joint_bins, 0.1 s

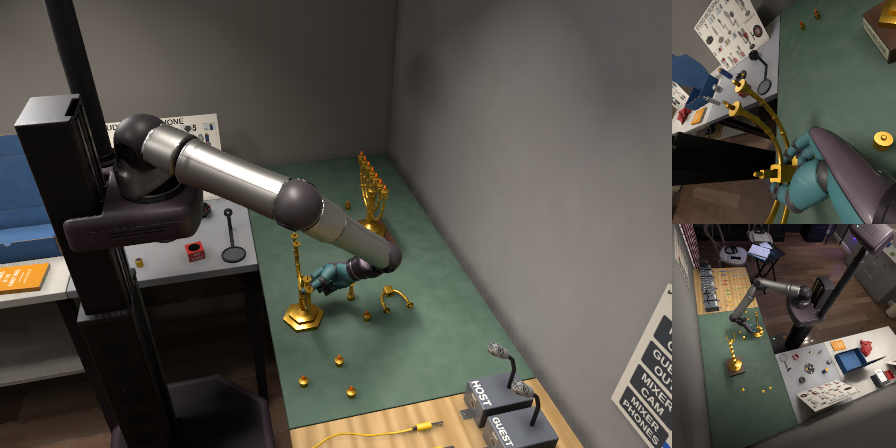R joints 36 101 45 60 -38 88 -43, 376 -43 105, -91 -19 -36, 2 86 -51, 15, tips 15 26 124, 15 66 126, 7 45 63, -10 42 56, -22 42 51. Torso joints 883. Base. Camera 205 -1036 1024, 20 79 -58, 97 -24 0

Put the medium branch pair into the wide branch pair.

128 128 128 128 128 128 128 55 128 124 128 128 132 128 128 128 129 128 128 128 128 128 128 128 128 128 128
